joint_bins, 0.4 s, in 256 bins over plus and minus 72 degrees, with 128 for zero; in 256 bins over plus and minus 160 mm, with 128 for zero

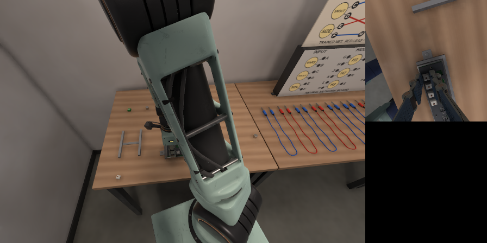R joints -33 22 -29 139 27 24 -95, 339 34 42, 0 0 -100, 97 -24 0, 20. Torso joints 313. Base. Camera -8 109 665, 61 -22 -77, -34 -94 0

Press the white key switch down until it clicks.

124 124 124 128 123 132 133 37 128 128 128 128
